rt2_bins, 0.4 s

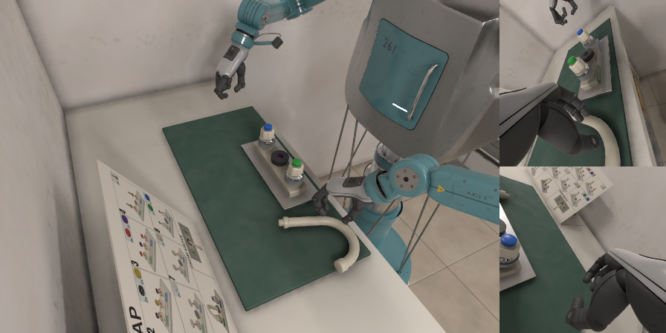R 428 -274 938, 0 0 -100, 92 39 0, 16, tips 17 25 106, 17 68 108, 7 43 74. L 354 152 863, 5 1 -100, -54 84 -2, 35, tips 15 -22 124, 23 -72 125, 6 -72 125. Base. Camera 754 497 1480, -33 -64 -70, -90 43 3

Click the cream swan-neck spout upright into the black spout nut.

0 128 128 128 128 128 128 213 128 128 128 128 128 128 128 128 128 133 122 128 132 122 72 162 128 128 128 128 128 128 128 128 128 128 128 128
